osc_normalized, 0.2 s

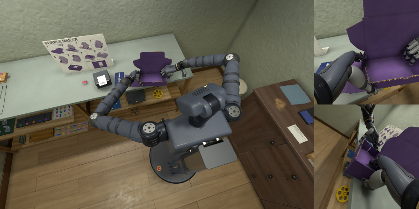R 574 -27 831, 7 27 -96, 25 93 28, 21, tips 15 30 123, 21 65 125, 4 67 125, -12 71 121, -27 67 109. L 600 175 852, 6 -57 -82, -99 5 -10, 96, tips 15 13 122, 22 -106 124, 4 -109 124, -12 -108 121, -28 -106 101. Base. Camera -113 254 1810, 42 -14 -90, -27 -96 2

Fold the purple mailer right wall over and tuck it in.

[0.000, 0.000, 0.000, 0.000, 0.000, 0.000, 0.88, 0.001, 0.015, -0.006, -0.005, -0.014, -0.004, 0.000, -0.007, -0.006, 0.000, 0.000, 0.000, 0.000, 0.000, 0.000, 0.000, 0.000, 0.000, 0.000, 0.000, 0.000, -0.89, -0.003, 0.008, 0.000, -0.001, -0.011, -0.008, 0.000, 0.000, 0.000, 0.000, 0.000, 0.000, 0.000, 0.000, 0.000, 0.000, 0.000, 0.000]
